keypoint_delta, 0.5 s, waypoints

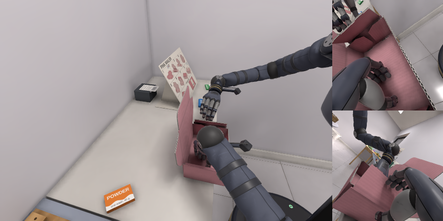R 180 441 573, -33 77 -55, -22 -63 -74, 64, tips 15 7 125, 21 86 125, 4 87 125, -12 87 122, -27 87 109. L 137 522 396, -2 99 -12, -18 -12 -98, 42, tips 15 -19 124, 21 -75 125, 4 -75 125, -12 -76 121, -28 -77 109. Base. Camera 543, -2 56 83, 100 4 0

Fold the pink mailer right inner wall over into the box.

R479508430524513578520567558t500500500i500501500m500500500r500500500l500500500 L500509502497498488501502503t500500500i500485501m500500500r500500500l500501500 B500500500
